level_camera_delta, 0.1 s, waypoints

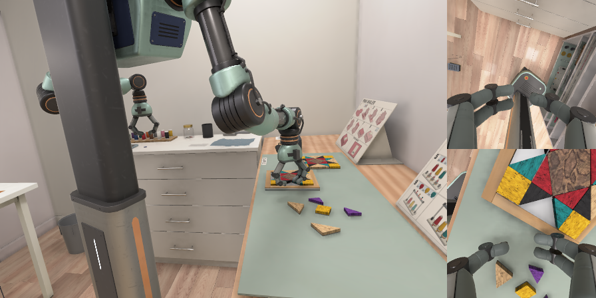R 207 348 830, 0 100 -1, 93 0 38, 35, tips 0 -27 129, 12 26 131, -12 25 131. L -370 180 1132, 1 100 0, 100 -1 3, 22, tips 0 20 130, 12 -19 131, -12 -19 130. Base. Camera 390, -2 24 97, 100 8 0

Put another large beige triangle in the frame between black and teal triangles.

R493511391500514501501t500499500i500500500m500501500 L500500499500500500501i500500500m500500500 B500500500
